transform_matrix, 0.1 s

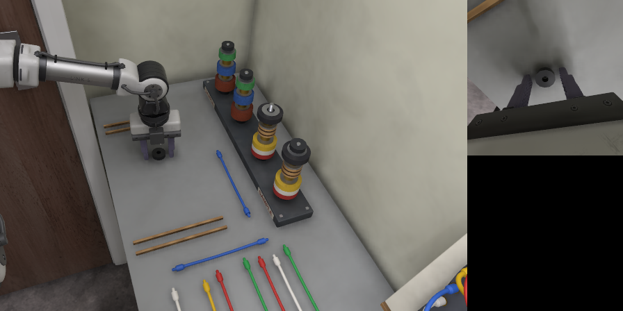R 702 140 814, 1 0 -100, 75 -66 1, 50. Base. Camera 250 -369 1555, 57 36 -74, 61 -79 8
matrix: 0.657 0.754 0.010 0.702 0.754 -0.657 0.001 0.140 0.007 0.007 -1.000 0.814; gripper: 0.050
base: 0.000 0.000 0.000

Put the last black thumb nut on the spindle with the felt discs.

gripper: 0.022
